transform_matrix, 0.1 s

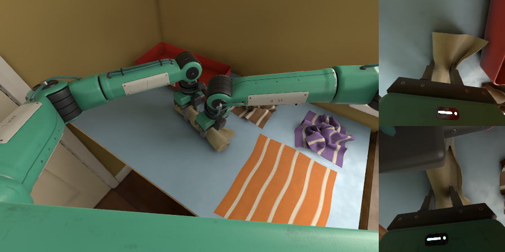R 510 -37 18, 8 7 -99, 67 -74 0, 38. L 583 30 17, -8 -7 -99, 66 -75 -1, 37. Base. Head 4 54. Camera 129 5 572, 58 4 -81, 7 -100 0
right matrix: 0.740 0.667 0.083 0.510 0.664 -0.745 0.070 -0.037 0.108 0.003 -0.994 0.018; gripper: 0.038
left matrix: 0.742 0.665 -0.083 0.583 0.661 -0.747 -0.066 0.030 -0.106 -0.006 -0.994 0.017; gripper: 0.037
base: 0.000 0.000 0.000
head: 0.071 0.942

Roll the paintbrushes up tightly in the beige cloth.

right matrix: 0.741 0.667 0.081 0.510 0.663 -0.745 0.070 -0.037 0.107 0.002 -0.994 0.018
left matrix: 0.743 0.665 -0.081 0.583 0.661 -0.747 -0.066 0.030 -0.105 -0.004 -0.995 0.017
